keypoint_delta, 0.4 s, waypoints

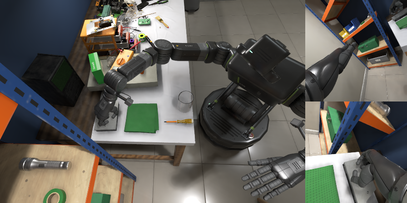R -251 727 335, 0 100 0, -73 0 -69, 9, tips 17 30 106, 18 64 108, 6 43 74, -10 40 66, -21 39 59. L 317 651 80, -39 91 -16, 84 42 34, 30, tips 56 -104 75, 27 -144 97, 5 -154 101, -18 -145 98, -39 -121 88. Camera 1530, -6 86 51, 100 7 0

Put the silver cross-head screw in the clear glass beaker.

R464515490504500503496499498t500500500i500500500m500500500r500500500l500500499 L500500500504502501496498498t500500499i500500500m500499499r500500500l500498497
